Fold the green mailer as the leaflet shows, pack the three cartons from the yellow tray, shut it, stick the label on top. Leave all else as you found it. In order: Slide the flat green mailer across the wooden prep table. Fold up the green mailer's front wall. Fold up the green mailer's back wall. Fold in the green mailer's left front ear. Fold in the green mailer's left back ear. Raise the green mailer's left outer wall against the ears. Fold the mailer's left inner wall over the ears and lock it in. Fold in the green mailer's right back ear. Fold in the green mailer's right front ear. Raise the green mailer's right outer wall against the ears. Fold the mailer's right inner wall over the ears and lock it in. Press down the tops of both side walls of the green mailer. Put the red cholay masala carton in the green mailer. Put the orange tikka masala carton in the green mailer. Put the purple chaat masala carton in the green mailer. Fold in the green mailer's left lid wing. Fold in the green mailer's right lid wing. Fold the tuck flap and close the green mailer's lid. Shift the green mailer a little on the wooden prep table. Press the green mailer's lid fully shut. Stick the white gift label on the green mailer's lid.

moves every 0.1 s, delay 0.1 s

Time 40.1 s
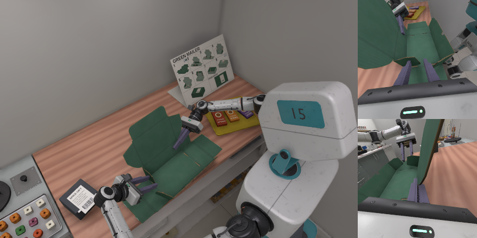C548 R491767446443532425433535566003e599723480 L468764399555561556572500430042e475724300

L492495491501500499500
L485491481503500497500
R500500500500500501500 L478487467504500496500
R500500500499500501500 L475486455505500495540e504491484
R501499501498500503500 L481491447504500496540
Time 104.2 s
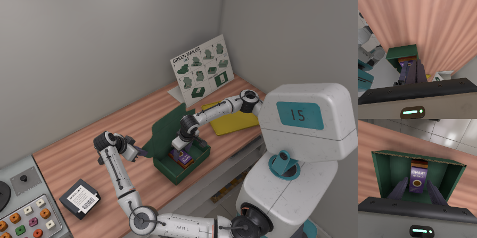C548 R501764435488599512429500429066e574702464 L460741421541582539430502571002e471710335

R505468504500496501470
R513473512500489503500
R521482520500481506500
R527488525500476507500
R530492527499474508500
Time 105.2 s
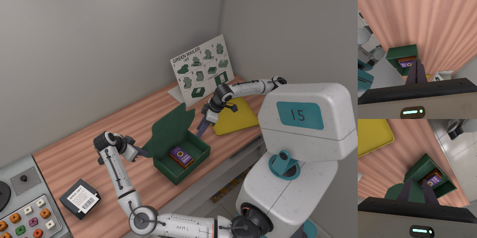C548 R523746456464593494490490401036e615702487 L460741421541582539430502571002e471710335

R512494529500473507500
R501495530500473507500
R493496531500473508500
R489496532500473509500
R488496531500474508500
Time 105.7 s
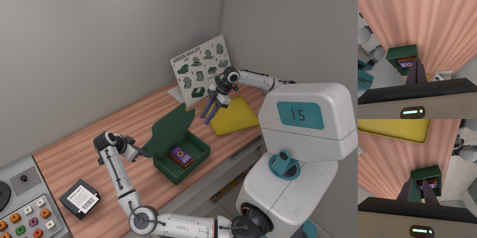C548 R528743472458587472542492410036e627709488 L460741421541582539430502571002e471710335

R486497521501479507500
R484499509501486505500
R482500495501493502500
R481499486501498501500e486495498
R485499486e493495498
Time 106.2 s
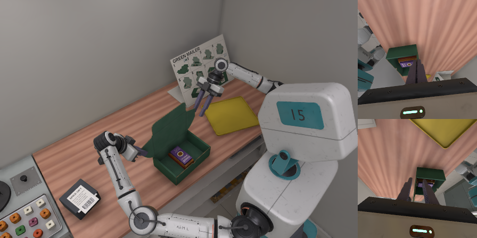C548 R520741480461582458571497429036e614710486 L460741421541582539430502571002e471710335

R491500491501500500464e495498499
R495501496e497500499
Re499501500
R500500500
hold
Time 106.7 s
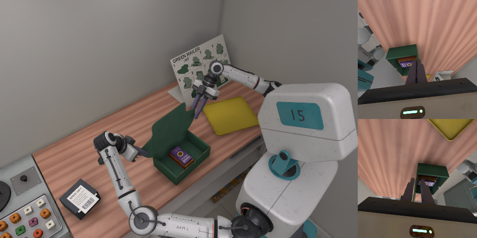C548 R515741476461582458571498429010e611709486 L460741421541582539430502571002e471710335

hold
hold
hold
R501500499500504500500 L500500499500497500500
R502500497500507500500 L502500498500493500500
R503500496500512500500 L504500496500487500500
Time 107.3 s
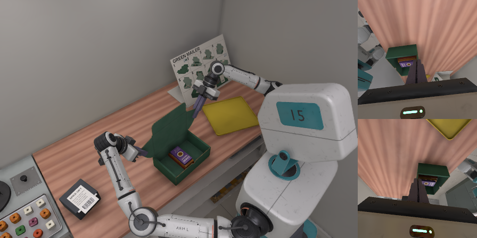C548 R515741476459582460568498426002e612709486 L461741421540582540427502569002e471710334

R504500494500517500500 L505500496500483499500
R505500493500519500500 L507500495500481499500
R504500493500519499500 L507500496500480499500
R503500493499520499500 L508500497500480499500
R503500492499520499500 L508500497499480499500
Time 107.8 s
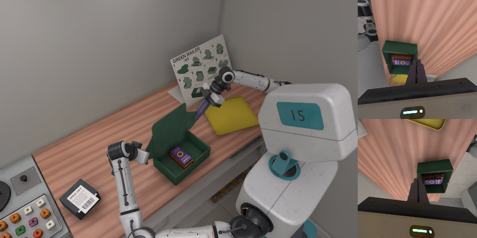C548 R517741473449582475543499410002e623709488 L464741419525582551410501544002e470713319

R502500491500520499500 L508500498499480499500
R501500492500520499500 L508500498500480500500
R500500492500520499500 L509500499500480500500
R500500492500520499500 L508500500499481499500
R499500493499520499500e490488499 L507500503499481499500
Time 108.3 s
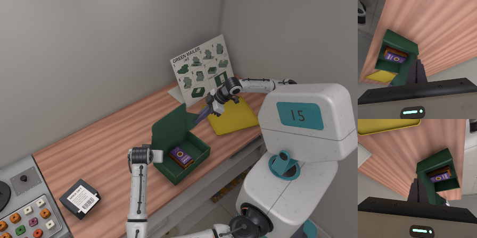C548 R518741468443582499501499400002e627707488 L469741418501582557400500502002e471713310

R497500496500520499500e484487498 L506500507499481499500
R495500500500521499500 L504500512500481500500
R494500503500522499500 L503500516500482500500
R493500505501522500500 L502501519500482500500
R492501505502521501500 L502501519502482501500e499493526
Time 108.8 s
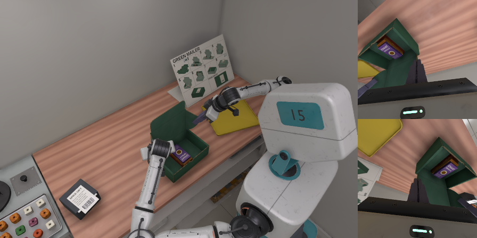C548 R516741467448583522461499408002e618702487 L471741424481583553406500465002e470711317

R492502504503521503500 L502502518503483503500
R493503504504521504500 L503503518505483503500
R493504504505520506500 L504505517507483504500
R494505503507519508500 L503506516509485506500
R495507504508516509500 L502507514510489506500
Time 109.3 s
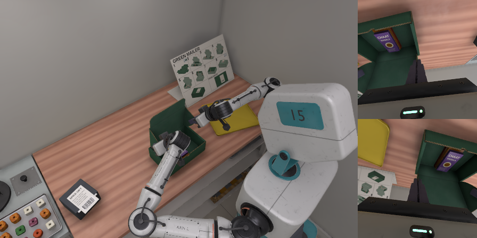C548 R512742469455576548427500431002e603700483 L472742433457576549424500435002e470709333

R495507505508512509500 L500508513511492506500
R497508507509508509500e489505495 L500508513511496507500
R498509508509505509500e495505498 L498509513510499508500
R498509509509503508500 L498509512510501508500
R498509509510502508500 L497509511510502508500
